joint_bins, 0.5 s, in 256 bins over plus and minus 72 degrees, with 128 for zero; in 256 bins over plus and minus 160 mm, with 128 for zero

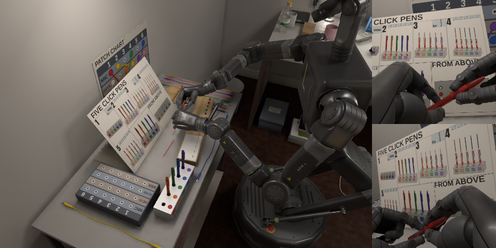R joints 63 37 -75 103 4 -31 127, 581 9 892, 26 85 -46, 96 -20 18, 0, tips 15 39 124, 25 55 126, 6 53 125, -10 42 58, -22 42 53. L joints 31 19 -28 106 15 -43 49, 594 51 872, 45 -58 -68, -87 -10 -48, 0, tips 15 -35 124, 16 -56 126, 7 -43 68, -9 -40 61, -21 -40 55. Torso joints 228. Base. Camera 441 916 1695, 10 -71 -70, -99 -14 0

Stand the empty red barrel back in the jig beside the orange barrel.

128 128 128 128 128 128 128 17 127 120 130 130 136 130 128 132 129 128 128 128 128 128 128 128 128 128 128 128 128 128 0 128 128 128 128 128 128 128 127 128 127 127 126 128 128 127 128 128 128 128
